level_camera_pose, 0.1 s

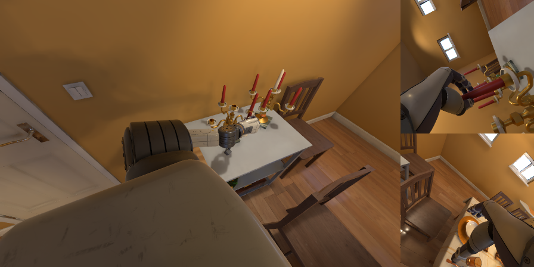R 546 285 -235, 1 100 2, 90 -2 43, 96, tips 15 -12 123, 21 106 124, 4 106 125, -13 107 122, -28 104 102. L 242 511 517, 18 27 94, -98 0 19, 12, tips 13 -33 124, 24 -59 125, 6 -60 125, -10 -42 56, -22 -41 51. Base. Head 66 50. Camera 1601, 0 77 64, 100 0 0
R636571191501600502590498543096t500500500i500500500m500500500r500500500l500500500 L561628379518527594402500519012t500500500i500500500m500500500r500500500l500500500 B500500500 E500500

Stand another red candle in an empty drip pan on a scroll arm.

R637571192501600502590498543096 L560632380517528594402500518000t507466485i497517493m500517491r499499500
